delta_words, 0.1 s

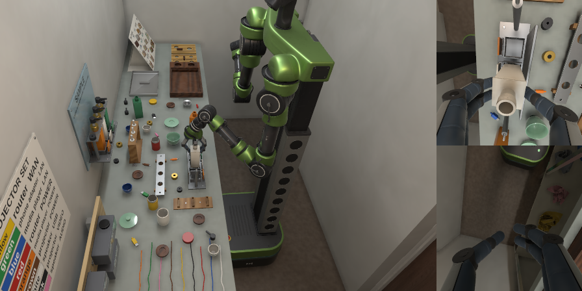R 245 1141 1886, 0 100 0, -89 0 -45, 15, tips 0 -16 146, 12 15 147, -12 15 147. L -42 1140 1149, 8 100 1, -99 8 -10, 41, tips 0 29 144, 12 -30 146, -12 -30 146. Base. Camera 1288, 5 69 72, 100 -7 0

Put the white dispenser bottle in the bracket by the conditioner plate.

R right 0 open 1t500500500i500500500m500500500 L right 1 down 20 away 1 tipaway 0 close 14t500471489i500527491m500525492 B500500500
